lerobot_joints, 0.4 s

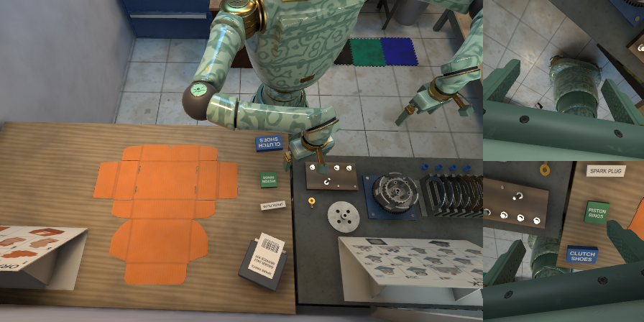R joints 100 44 -91 104 128 -110 96, 482 -201 203, 0 1 -100, -1 -100 -1, 110. L joints 100 44 -91 105 128 -110 96, 477 200 198, -1 0 -100, -1 -100 0, 110. Torso joints 318. Base. Camera 743 -500 984, -39 15 -91, 38 93 -1
{"right_j1.pos": 100.2, "right_j2.pos": 44.1, "right_j3.pos": -90.5, "right_j4.pos": 104.2, "right_j5.pos": 127.8, "right_j6.pos": -110.1, "right_j7.pos": 96.2, "right_grip.pos": 100, "left_j1.pos": 100.1, "left_j2.pos": 43.9, "left_j3.pos": -91.3, "left_j4.pos": 104.8, "left_j5.pos": 127.8, "left_j6.pos": -110.0, "left_j7.pos": 96.1, "left_grip.pos": 100, "t1.pos": 317.9, "forward.pos": 0.0, "left.pos": 0.0, "turn_left.pos": 0.0}

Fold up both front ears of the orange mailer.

{"right_j1.pos": 106.8, "right_j2.pos": 45.2, "right_j3.pos": -94.7, "right_j4.pos": 107.5, "right_j5.pos": 129.3, "right_j6.pos": -107.4, "right_j7.pos": 96.8, "right_grip.pos": 100, "left_j1.pos": 106.7, "left_j2.pos": 45.2, "left_j3.pos": -95.3, "left_j4.pos": 108.2, "left_j5.pos": 129.1, "left_j6.pos": -107.2, "left_j7.pos": 96.5, "left_grip.pos": 100, "t1.pos": 276.8, "forward.pos": 0.0, "left.pos": 0.0, "turn_left.pos": 0.0}
